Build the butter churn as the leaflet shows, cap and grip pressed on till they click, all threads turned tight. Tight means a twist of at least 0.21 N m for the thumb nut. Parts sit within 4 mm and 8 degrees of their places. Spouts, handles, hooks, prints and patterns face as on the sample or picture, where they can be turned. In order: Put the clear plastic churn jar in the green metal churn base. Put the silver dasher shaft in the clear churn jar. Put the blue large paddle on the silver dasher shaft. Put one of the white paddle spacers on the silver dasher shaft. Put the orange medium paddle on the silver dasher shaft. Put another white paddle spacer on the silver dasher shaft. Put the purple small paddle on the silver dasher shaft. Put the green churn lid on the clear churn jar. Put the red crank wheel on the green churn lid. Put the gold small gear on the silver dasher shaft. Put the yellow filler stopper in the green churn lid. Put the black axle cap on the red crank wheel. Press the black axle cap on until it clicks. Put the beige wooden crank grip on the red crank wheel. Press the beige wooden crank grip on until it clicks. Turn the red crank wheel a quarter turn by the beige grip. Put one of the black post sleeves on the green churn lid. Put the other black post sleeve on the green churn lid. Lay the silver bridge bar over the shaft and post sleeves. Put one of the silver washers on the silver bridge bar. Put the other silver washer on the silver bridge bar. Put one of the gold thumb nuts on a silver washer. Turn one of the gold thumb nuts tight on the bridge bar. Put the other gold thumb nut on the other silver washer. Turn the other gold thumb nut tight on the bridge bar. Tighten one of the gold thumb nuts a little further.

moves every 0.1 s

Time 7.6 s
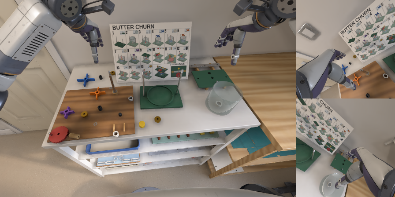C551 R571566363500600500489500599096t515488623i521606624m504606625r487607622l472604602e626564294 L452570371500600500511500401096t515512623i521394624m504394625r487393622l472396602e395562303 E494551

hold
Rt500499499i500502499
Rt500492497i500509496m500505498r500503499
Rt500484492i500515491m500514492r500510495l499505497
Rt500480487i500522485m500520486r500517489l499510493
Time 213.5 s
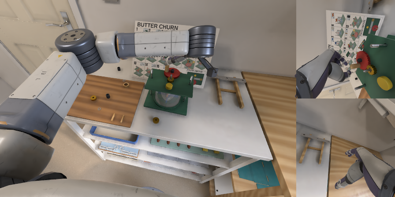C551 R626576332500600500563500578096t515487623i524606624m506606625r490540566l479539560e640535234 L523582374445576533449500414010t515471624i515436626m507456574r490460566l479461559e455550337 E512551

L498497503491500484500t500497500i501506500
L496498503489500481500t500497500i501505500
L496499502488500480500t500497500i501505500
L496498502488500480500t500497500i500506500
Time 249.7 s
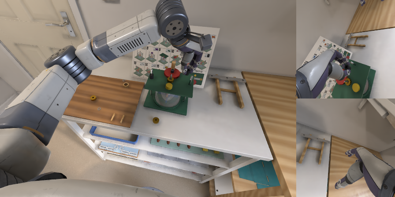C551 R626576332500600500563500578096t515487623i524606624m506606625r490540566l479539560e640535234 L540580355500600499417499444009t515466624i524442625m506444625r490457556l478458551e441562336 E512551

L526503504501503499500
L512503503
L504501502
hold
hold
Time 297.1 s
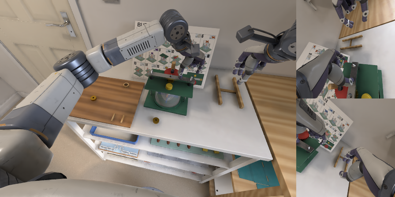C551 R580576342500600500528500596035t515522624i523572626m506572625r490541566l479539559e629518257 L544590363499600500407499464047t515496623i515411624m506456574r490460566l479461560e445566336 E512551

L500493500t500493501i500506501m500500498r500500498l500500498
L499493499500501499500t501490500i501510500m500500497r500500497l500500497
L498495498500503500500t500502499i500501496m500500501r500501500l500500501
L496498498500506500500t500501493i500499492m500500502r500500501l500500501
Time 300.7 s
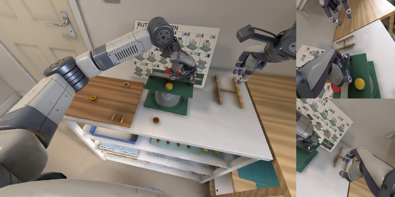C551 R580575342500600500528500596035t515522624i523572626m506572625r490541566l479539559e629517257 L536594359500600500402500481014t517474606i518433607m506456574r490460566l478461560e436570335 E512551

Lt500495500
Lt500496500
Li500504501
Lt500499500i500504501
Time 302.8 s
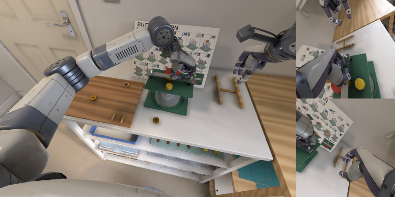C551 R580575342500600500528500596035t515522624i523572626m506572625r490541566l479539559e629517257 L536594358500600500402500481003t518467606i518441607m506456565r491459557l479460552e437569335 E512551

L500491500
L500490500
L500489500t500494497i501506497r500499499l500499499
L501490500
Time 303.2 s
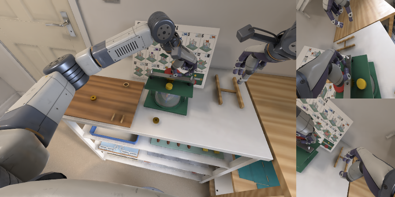C551 R580575342500600500528500596035t515522624i523572626m506572625r490541566l479539559e629517257 L536590359500600500402500481004t518467606i518441607m506455563r490458557l478459551e437568335 E512551

L502492499
L504494499
L507495498
L510497497
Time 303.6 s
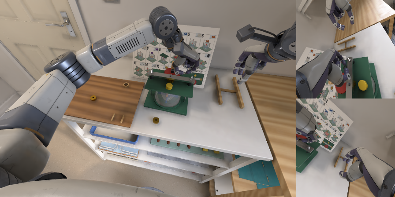C551 R580575342500600500528500596035t515522624i523572626m506572625r490541566l479539559e629517257 L538587358500600500402500481004t517467606i518441607m506455563r490458556l478458551e439566336 E512551

L513499496
L515500496
L515500496
L513501496e510496501
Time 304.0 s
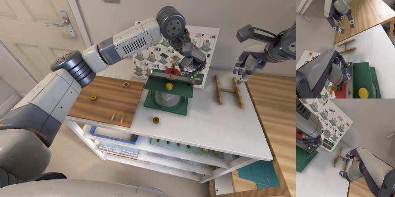C551 R580575342500600500528500596035t515522624i523572626m506572625r490541566l479539559e629517257 L543587356500600500402500481004t517467606i518441607m506455563r490458556l478458551e444565336 E512551

L508501498
L504500499
hold
hold
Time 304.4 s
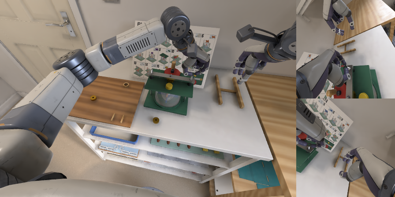C551 R580575342500600500528500596035t515522624i523572626m506572625r490541566l479539559e629517257 L545587356500600500402500481004t517467606i518441607m506455563r490458556l478458551e445564336 E512551

hold
L500502499
L499503499
L499504499
L500504500
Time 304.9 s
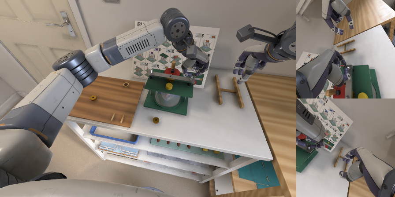C551 R580575342500600500528500596035t515522624i523572626m506572625r490541566l479539559e629517257 L545588356500600500402500481004t517467606i518441607m506455563r490458556l478458551e445565336 E512551

hold
hold
hold
L500500499
hold
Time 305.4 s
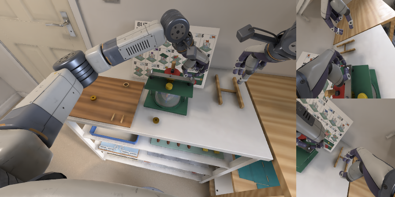C551 R580575342500600500528500596035t515522624i523572626m506572625r490541566l479539559e629517257 L545589355500600500402500481004t517467606i518441607m506455563r490458556l478458551e445565336 E512551

L500501499
L500502500
L500503500
L500504500
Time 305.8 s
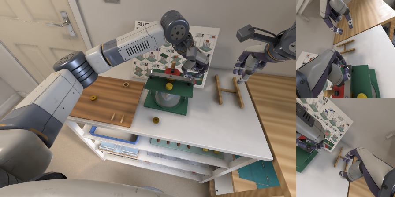C551 R580575342500600500528500596035t515522624i523572626m506572625r490541566l479539559e629517257 L545589355500600500402500481004t517467606i518441607m506455563r490458556l478458551e445566336 E512551

hold
hold
R500500500
hold
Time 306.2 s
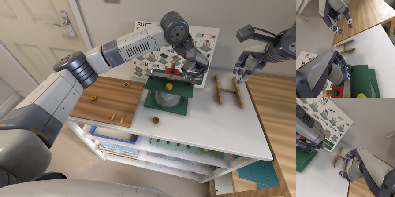C551 R580575342500600500528500596035t515522624i523572626m506572625r490541566l479539559e629517257 L545590355500600500402500481004t517467606i518441607m506455563r490458556l478458551e445566336 E512551

hold
L499504500
L499508500
L500510500
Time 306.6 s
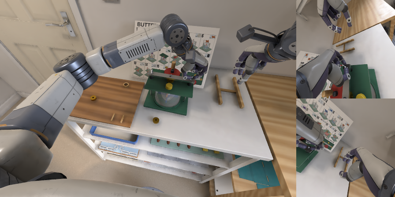C551 R580575342500600500528500596035t515522624i523572626m506572625r490541566l479539559e629517257 L545592355500600500402500481004t517467606i518441608m506455563r490458556l478458551e445567336 E512551

L500508500t501496498i501505498r500499500
Lt500498499i500502499
Lt500501500i500499500r500501500
Lt500504501i500497500r500501500
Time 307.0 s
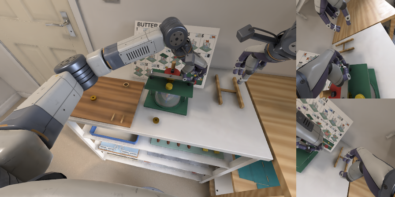C551 R580575342500600500528500596035t515522624i523572626m506572625r490541566l479539559e629517257 L545594355500600500402500481004t517467606i518441608m506455563r490458556l478458551e445568336 E512551

Lt499506501i499494500
Lt500506500i499492500m500501505r500501504l500502504
Lm500502507l500501503
Lm500502508r500501507l501502506
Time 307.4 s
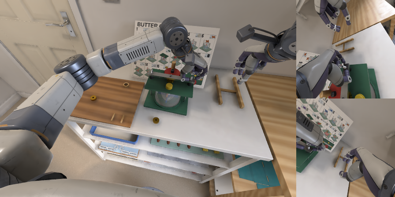C551 R580575342500600500528500596035t515522624i523572626m506572625r490541566l479539559e629517257 L545594355500600500402500481014t517474606i517433608m506457568r490459560l478459554e445568336 E512551

Lm500500506l500500503
Lm500499504r500500504l500500503
Lr500500502l500500502
Lr500500502
Lm500500501
Ll501500501
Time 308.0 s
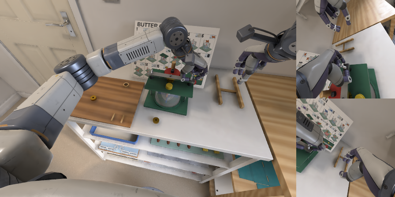C551 R580575342500600500528500596035t515522624i523572626m506572625r490541566l479539559e629517257 L545594355500600500402500481015t517474606i517432608m506456573r490460565l478460558e445568336 E512551

L500494500r500500501
L500484500l500501501
L500475500l500501501
L500472500
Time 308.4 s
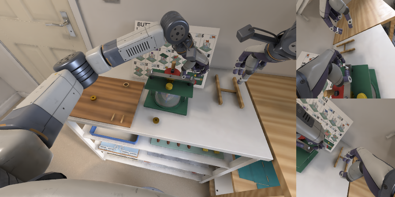C551 R580575342500600500528500596035t515522624i523572626m506572625r490541566l479539559e629517257 L545588355500600500402500481015t517474606i517432608m506457574r490460566l478461559e445566336 E512551

L500477500
hold
L500497500
hold
hold
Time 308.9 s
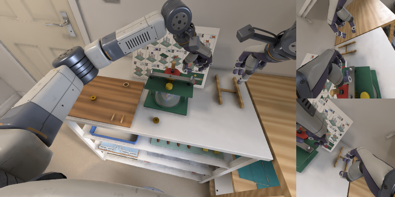C551 R580575342500600500528500596035t515522624i523572626m506572625r490541566l479539559e629517257 L545582355500600500402500481015t517474606i517432608m506457574r490460566l479461560e446562336 E512551

Lt500501501i500499502m500500501
Lt501506509i500492511m499499512
Lt500519517i501477517m498487534
Lt499531515i503468513m499456547
Lt500531507i506473505m501442537
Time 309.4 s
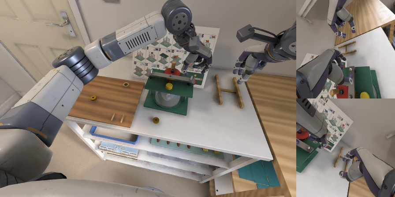C551 R580575342500600500528500596035t515522624i523572626m506572625r490541566l479539559e629517257 L545583355500600500402500481050t518492623i518409625m505444609r490460566l479461560e446562336 E512551

Lt499519501i506486500m502452517
Lt498509499i504495499m502474502
hold
hold
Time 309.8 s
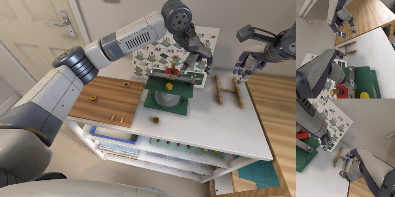C551 R580575342500600500528500596035t515522624i523572626m506572625r490541566l479539559e629517257 L545583355500600500402500481096t516512623i524395624m507395625r490460566l479461560e446562337 E512551

hold
Le496490501
Le492476502
Le489466502
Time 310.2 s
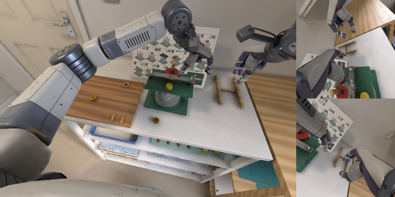C551 R580576342500600500528500596035t515522624i523572626m506572625r490541566l479539559e629517257 L545583355500600500402500481096t515512623i524394624m507394625r490460566l479461560e445559337 E512551

Le490464500
Le493463499
Le493462497
Le497463496
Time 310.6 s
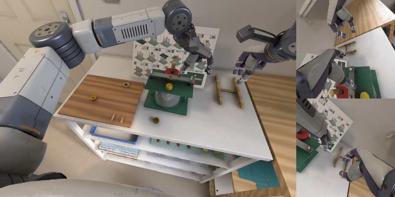C551 R580576342500600500528500596035t515522624i523572626m506572625r490541566l479539559e629517257 L545583355500600500402500481096t515512623i524394624m507394625r490460566l479461560e441544337 E512551

Le498463494
Le500464493
Le502473494
hold
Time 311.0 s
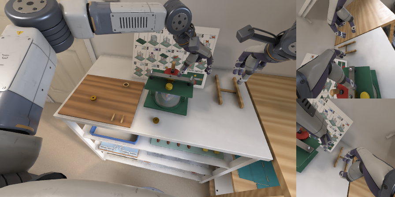C551 R580576342500600500528500596035t515522624i523572626m506572625r490541566l479539559e629517257 L545583355500600500402500481096t515512623i524394624m507394625r490460566l479461560e441531334 E512551

hold
hold
L493496500500498500500t500493501i500512501m500508500
L483490500500495500500t500489501i500517501m500512500
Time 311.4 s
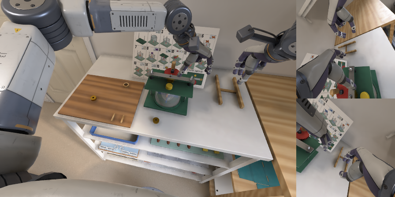C551 R580576342500600500528500596035t515522624i523572626m506572625r490541566l479539559e629517257 L545582355500600500402500480096t515510624i524397625m507395625r490460566l479461560e441530334 E512551

L468484501500490500500t500485501i500515501m500512500e469483491
L456483502500487500500t500488500i500513500m500512500e459481487
L444486503500484500500t499488500i500513500m500512500e449483483
L439491503500483500500t499487500i500506500m500512500e445489480
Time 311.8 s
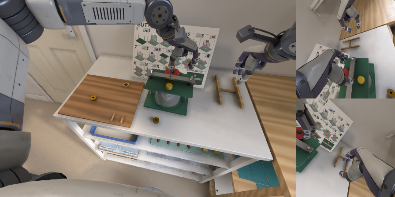C551 R580576342500600500528500596035t515522624i523572626m506572625r490541566l479539559e629517257 L532577356500600500406500467068t515495624i524415625m507410625r490460566l479461560e425523329 E512551

L437498502499482500500t500494500i500505500m500511500e446493477
L437503502499482500500t500496500m500505500e448498475
L438509503500481501500t500497500m500504500
L438513503500482501500t500501500i500501500m500501500
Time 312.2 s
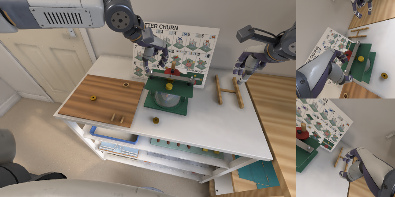C551 R580576342500600500528500596035t515522624i523572626m506572625r490541566l479539559e629518257 L504577357501600500419500442050t515486624i524422625m507421625r490460566l479461560e404522319 E512551

L439517503500482501500t500497500i500502500m500503500r500500499l500500499
L440519503500483500500t500498500i500501500m500501500r499500500l501500500e459516471
L441522502500483500500t500495500i500502500m500502500r500500499e461518469
L442524502500483500500t500499500i500499500m500499500r500500501e463522468
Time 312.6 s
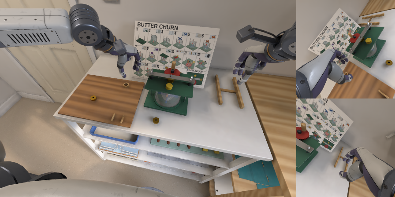C551 R580576342500600500528500596035t515522624i523572626m506572625r490541566l479539559e629518257 L483583358501600500433501426046t515484625i524423625m507424625r490460566l479461559e387529307 E512551

L443527502500483501500e467525469
L443529503500483501500i500499500e470526468
L445532502499484501500
L447534502499485500500r500500499
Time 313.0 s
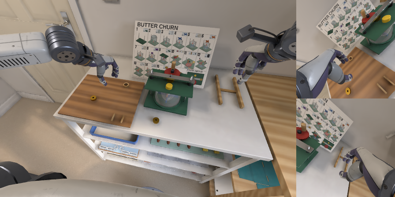C551 R580575342500600500528500596035t515522624i523572626m506572625r490541566l479539559e629517257 L457596359500600500454500411046t515483625i524423625m507423625r490460567l479461560e374539295 E512551

L449537502500485500500
L451538502500485501500
L455540502500487501500
L462539502500489501500
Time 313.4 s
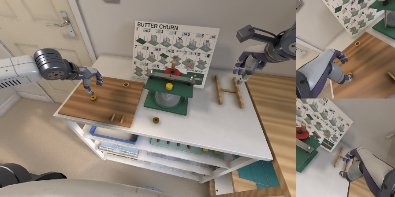C551 R580576342500600500528500596035t515522624i523572626m506572625r490541566l479539559e629518257 L438611360500600500473500404046t515483625i524423625m507423625r490460566l479461560e368549283 E512551

L475533501500493500500
L487524501500496500500
L496513500
L499505500
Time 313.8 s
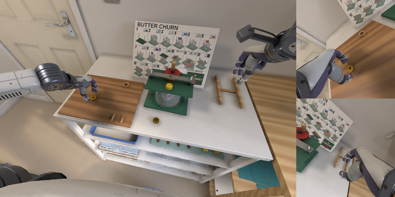C551 R580576342500600500528500596035t515522624i523572626m506572625r490541566l479539559e629517257 L431621360500600499479500402046t515483625i524423625m507423625r490460566l479461560e367551281 E512551

hold
hold
hold
L500508501
L500515502
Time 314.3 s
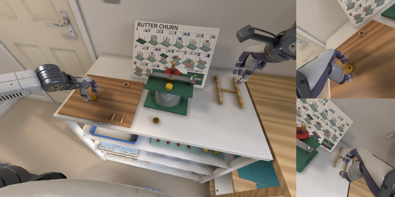C551 R580576342500600500528500596035t515522624i523572626m506572625r490541566l479539559e629517257 L431622360500600500479500402046t515483625i524423625m507423625r490460566l479461560e367551281 E512551

L500517501
L501513500
L500507500
L500502500
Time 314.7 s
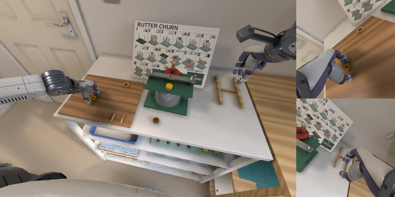C551 R580576342500600500528500596035t515522624i523572626m506572625r490541566l479539559e629517257 L431627360500600500479500402046t515483625i524423625m507423625r490460566l479461560e367552283 E512551

hold
Lt500495500i500505500m500505500
hold
Lt500495500i500505500m500505500
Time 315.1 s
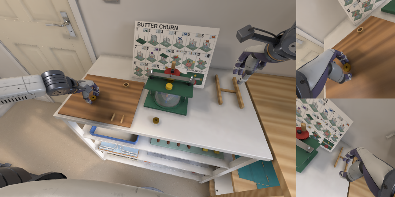C551 R580576342500600500528500596035t515522624i523572626m506572625r490541566l479539559e629517257 L431627360500600500479500402039t515480625i524426625m507426625r490460566l479461560e367552283 E512551

Lt500495500i500505500m500505500
Li500505500m500505500
Lt500495500i500505500m500505500
Lt500495500i500505500m500505500
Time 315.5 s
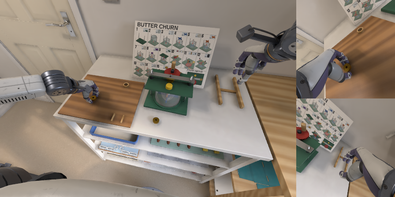C551 R580576342500600500528500596035t515522624i523572626m506572625r490541566l479539559e629517257 L431627360500600500479500402028t515475625i524433625m507433625r490460566l479461560e367552283 E512551

Lt500495500i500505500m500505500
Lt500495500i500505500m500505500
Lt500496499i500501499m500501499
Lt501491497i499503499m500503498r500500499l500500498
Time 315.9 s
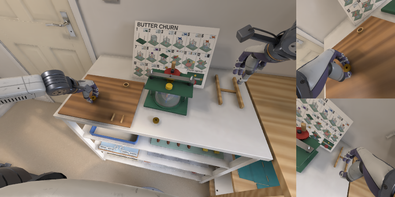C551 R580576342500600500528500596035t515522624i523572626m506572625r490541566l479539559e629517257 L431627360500600500479500402024t515474625i524435625m507435626r490460566l479461560e367552283 E512551

Lt501485495i499505498m499505497r500500497l500500497
Lt501485495i499507498m499507497
Lt501486496r500500497l501500497
L500500500t501487497r500500497
